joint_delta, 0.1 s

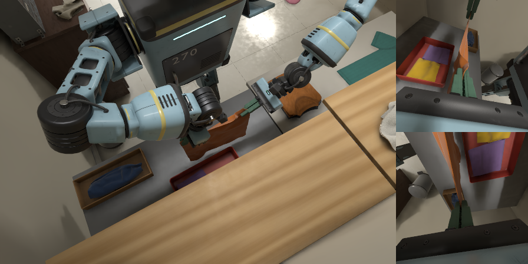R joints 129 29 -116 124 106 -89 -5, 332 -184 304, -6 -37 -93, 100 0 -6, 2. L joints 126 41 -142 128 30 13 52, 327 48 270, -5 -87 -50, -100 1 8, 2. Torso joints 500. Base. Camera 610 -234 1045, -35 13 -93, 47 88 -6

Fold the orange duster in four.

R502496500497503495503501 L498500500500499498499501 B500500500
